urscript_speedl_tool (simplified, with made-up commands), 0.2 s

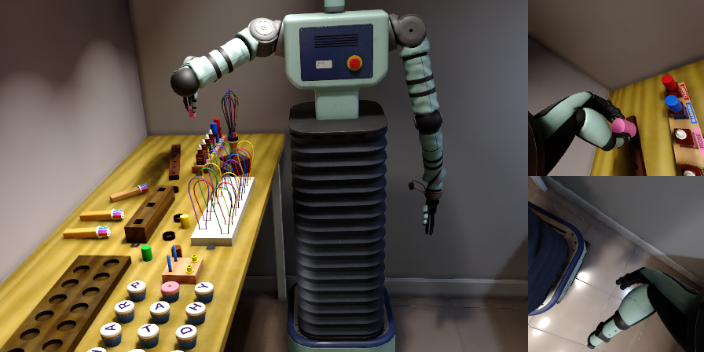R 552 1034 1955, -29 70 -65, 32 72 62, 81, tips 13 -10 103, 18 89 104, 3 90 105. L -316 580 2178, 0 100 0, 54 0 -84, 19, tips 13 -22 105, 20 -54 105, 6 -54 105. Base. Camera 1588, -2 37 93, 100 6 0

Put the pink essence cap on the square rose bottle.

right: speedl(in_tool([-0.001, -0.001, 0.001, 0.00, 0.00, 0.00]), a=5)
right: rq_move(0)
right: set_thumb([0.000, 0.000, 0.000])
right: set_index([0.000, 0.000, 0.000])
right: set_middle([0.000, 0.000, 0.000])
left: speedl(in_tool([0.067, 0.040, 0.009, -0.24, 0.01, -0.09]), a=5)
left: rq_move(244)
left: set_thumb([0.000, 0.000, 0.000])
left: set_index([0.000, 0.000, 0.000])
left: set_middle([0.000, 0.000, 0.000])
set_base([0.000, 0.000, 0.00])
